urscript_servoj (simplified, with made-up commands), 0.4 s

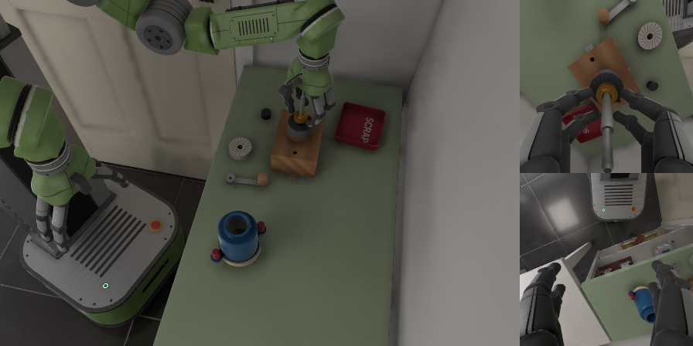R joints -17 -47 91 75 105 165 32, 374 -108 236, 0 0 -100, 0 100 0, 126, tips 18 -74 147, 18 74 147, -18 74 147, -18 -74 147. L joints 19 20 23 65 126 140 94, 555 361 141, 0 0 -100, -97 22 0, 38, tips 19 27 146, 18 -27 147, -18 -18 144, -18 18 144. Torso joints 748. Base. Camera 824 -255 918, -29 45 -84, 85 53 0
right: servoj([-0.2951, -0.8259, 1.5866, 1.3087, 1.8276, 2.8801, 0.5521])
right: rq_move(0)
right: set_thumb([0.018, -0.074, 0.147])
right: set_index([0.018, 0.074, 0.147])
right: set_middle([-0.018, 0.074, 0.147])
right: set_ring([-0.018, -0.074, 0.147])
left: servoj([0.3314, 0.3550, 0.4040, 1.1411, 2.2036, 2.4413, 1.6443])
left: rq_move(177)
left: set_thumb([0.019, 0.027, 0.146])
left: set_index([0.018, -0.027, 0.147])
left: set_middle([-0.018, -0.018, 0.144])
left: set_ring([-0.018, 0.018, 0.144])
set_torso([0.748])
set_base([0.000, 0.000, 0.0000])

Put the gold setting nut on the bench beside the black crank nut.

left: servoj([0.3029, 0.3507, 0.4969, 1.0107, 2.2520, 2.3709, 0.7539])
left: rq_move(181)
left: set_thumb([0.019, 0.026, 0.146])
left: set_index([0.018, -0.026, 0.147])
left: set_middle([-0.018, -0.025, 0.146])
left: set_ring([-0.018, 0.025, 0.146])
set_base([0.000, 0.000, 0.0003])
